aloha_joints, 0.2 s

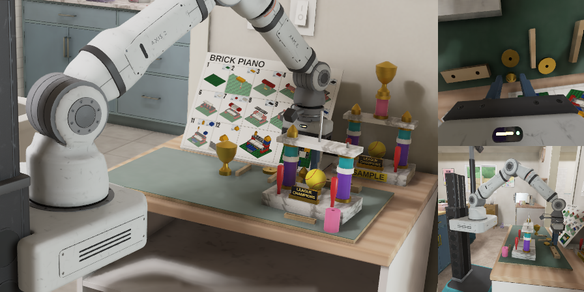R joints 14 51 80 0 48 -18, 681 -153 35, 1 0 -100, -8 100 0, 38. Torso joints 485. Base. Camera -814 -917 568, 79 54 -28, 57 -82 5
[0.241, 0.896, 1.402, 0.001, 0.838, -0.319, 0.34, 0.485, 0.000, 0.000, 0.000]

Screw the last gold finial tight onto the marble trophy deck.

[0.242, 0.908, 1.409, 0.002, 0.811, -0.327, 0.34, 0.486, 0.000, 0.000, 0.000]
